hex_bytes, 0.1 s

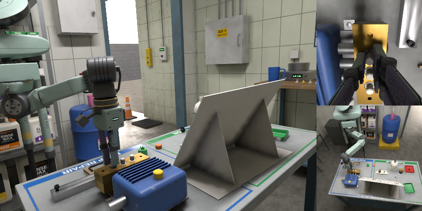R -145 263 591, 1 100 0, -64 0 76, 10. Base. Camera 361, -1 20 98, 100 6 0

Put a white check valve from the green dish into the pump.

800801819800800800FF9800800800
